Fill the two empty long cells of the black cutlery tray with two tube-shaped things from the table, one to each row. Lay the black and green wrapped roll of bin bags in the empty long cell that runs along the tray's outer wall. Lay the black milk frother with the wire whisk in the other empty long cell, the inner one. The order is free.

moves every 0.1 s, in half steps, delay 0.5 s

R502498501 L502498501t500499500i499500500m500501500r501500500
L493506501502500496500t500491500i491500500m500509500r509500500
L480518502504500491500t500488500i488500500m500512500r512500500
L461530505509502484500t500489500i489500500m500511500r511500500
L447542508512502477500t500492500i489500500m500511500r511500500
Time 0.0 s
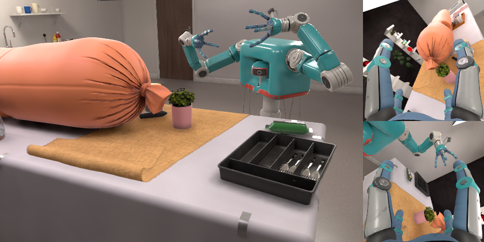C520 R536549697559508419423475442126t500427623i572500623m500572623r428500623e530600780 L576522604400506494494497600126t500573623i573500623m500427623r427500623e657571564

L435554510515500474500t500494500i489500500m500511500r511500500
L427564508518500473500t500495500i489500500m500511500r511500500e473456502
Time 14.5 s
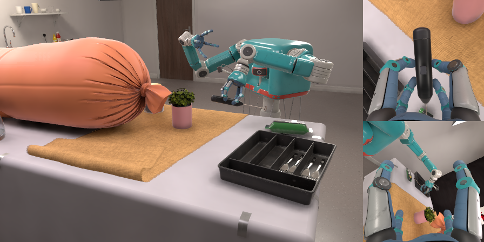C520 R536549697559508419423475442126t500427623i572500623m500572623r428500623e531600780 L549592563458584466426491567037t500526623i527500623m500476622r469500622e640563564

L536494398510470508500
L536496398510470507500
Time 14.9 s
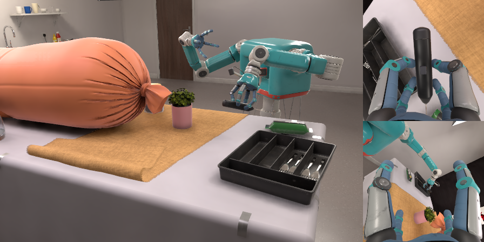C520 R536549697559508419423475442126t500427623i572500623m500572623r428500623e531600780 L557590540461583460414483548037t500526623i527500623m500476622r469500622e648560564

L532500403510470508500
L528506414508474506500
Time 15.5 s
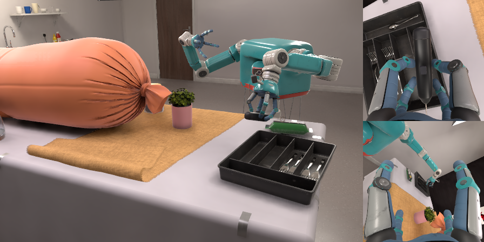C520 R536549697559508419423475442126t500427623i572500623m500572623r428500623e531599780 L568590506468586459405471513037t500526623i527500623m500476622r469500622e646561564

hold
hold
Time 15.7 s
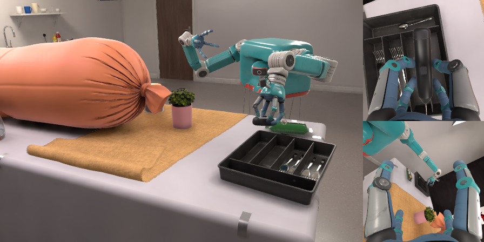C520 R536549697558508419423475442126t500427623i572500623m500572623r428500623e531599780 L571591496470586459405469502037t500526623i527500623m500476622r469500622e640562564

L504496502
hold
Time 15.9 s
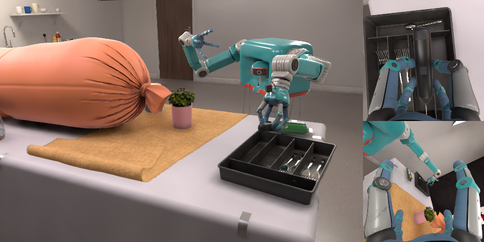C520 R536549697558508419423475442126t500427623i572500623m500572623r428500623e531599780 L572594490471587460406467496037t500526623i527500623m500476622r469500622e634562565

hold
L502510496
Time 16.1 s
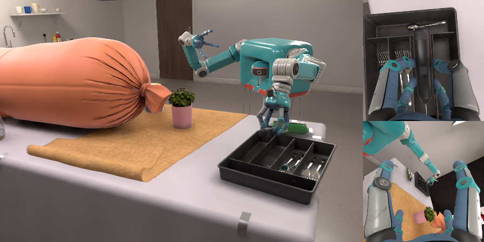C520 R536549697559508419423475442126t500427623i572500623m500572623r428500623e531599780 L572596487472587460406467494037t500526623i527500623m500476622r469500622e630563566

L500526494500498500500
L499532493
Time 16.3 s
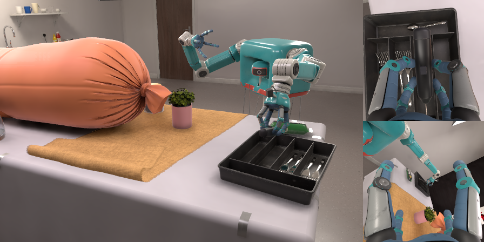C520 R536549697559508419423475442126t500427623i572500623m500572623r428500623e531599780 L572596487472587460406467494037t500526623i527500623m500476622r469500622e630563566

L498530495
L499526497499500502500
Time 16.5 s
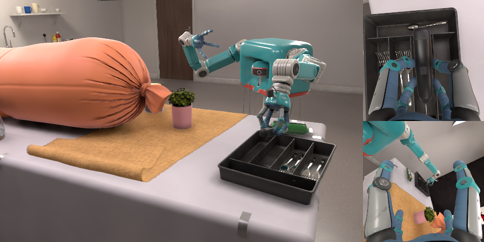C520 R536549697559508419423475442126t500427623i572500623m500572623r428500623e531599780 L572596487472587459406467494037t500526623i527500623m500476622r469500622e631563565

L503524499
L503520499
